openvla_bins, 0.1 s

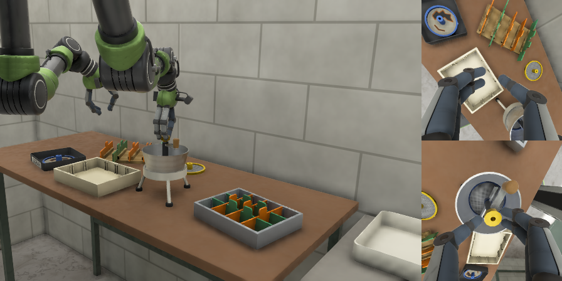R -143 -20 1245, -7 99 12, -27 10 -96, 32, tips 0 -25 145, 12 24 147, -12 24 147. L -375 -114 1380, 5 80 59, 95 -22 21, 22, tips 0 20 145, 12 -19 147, -12 -19 147. Base. Camera 497, 3 -97 -25

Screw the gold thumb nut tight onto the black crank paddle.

128 128 128 128 129 128 46 128 130 128 128 126 128 128 126 128 128 128 128 128 128 128 45 128 128 128 128 128 128 128 128 128 128 128 128
